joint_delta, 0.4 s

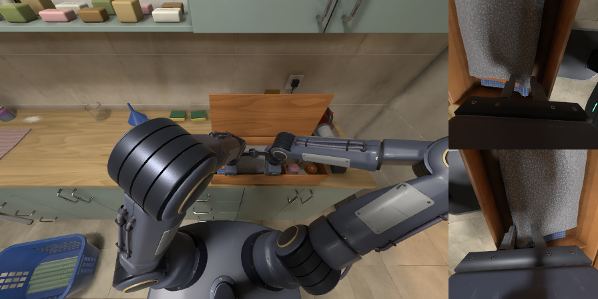R joints 45 32 65 126 -68 57 -25, 389 -190 62, 20 0 -98, 98 -6 20, 32. L joints -72 46 -41 111 9 36 -60, 388 -25 61, 20 0 -98, -98 0 -20, 32. Torso joints 505. Base. Head 0 53. Camera 47 -2 651, 61 0 -80, 0 -100 0

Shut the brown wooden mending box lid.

R511484535465584552439503 L501476492469502581487503 T499 B500500500
